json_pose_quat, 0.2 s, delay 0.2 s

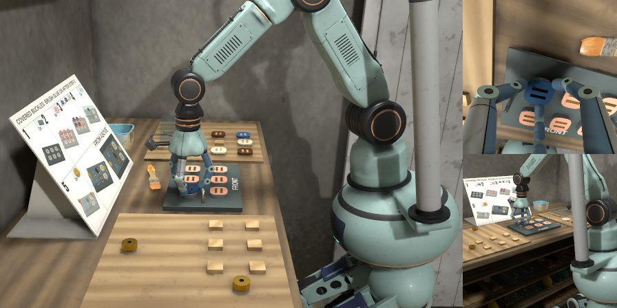R 435 89 39, 0 1 -100, -26 -97 -1, 47, tips 0 -32 146, 27 15 146, -28 15 146. Base. Camera 361 1170 539, -3 -93 -36, -100 2 3
{"arm": {"position": [0.435, 0.089, 0.039], "rotation": [0.004, -0.992, 0.129, 0.002], "gripper": 0.047, "thumb": [0.000, -0.032, 0.146], "index": [0.027, 0.015, 0.146], "middle": [-0.028, 0.015, 0.146]}, "base": [0.000, 0.000, 0.000]}

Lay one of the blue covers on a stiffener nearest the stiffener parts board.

{"arm": {"position": [0.435, 0.090, 0.038], "gripper": 0.032, "thumb": [0.000, -0.023, 0.144], "index": [0.016, 0.009, 0.142], "middle": [-0.015, 0.009, 0.142]}}
